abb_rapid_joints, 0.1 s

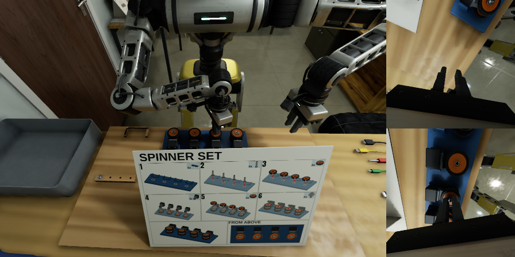R joints 57 12 -78 112 61 -105 160, 301 18 82, 0 0 -100, -92 -39 0, 9. L joints 97 74 -111 132 -97 78 163, 312 269 121, -1 -1 -100, -97 -24 1, 22. Torso joints 411. Base. Camera 701 -24 593, -62 -6 -78, -5 100 -4
T_ROB_R: MoveAbsJ [56.7,11.6,-78.3,112.1,60.6,-105.0,159.9], vmax, fine, tool0;
T_ROB_R: g_MoveTo 8.8;
T_ROB_L: MoveAbsJ [97.2,73.5,-110.7,132.2,-97.2,78.2,162.6], vmax, fine, tool0;
T_ROB_L: g_MoveTo 22.0;
Set_torso [410.8];
Set_base [0.0,0.0,0.0];

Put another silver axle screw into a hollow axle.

T_ROB_R: MoveAbsJ [56.6,11.6,-78.2,112.1,60.5,-105.1,160.4], vmax, fine, tool0;
T_ROB_R: g_MoveTo 0.0;
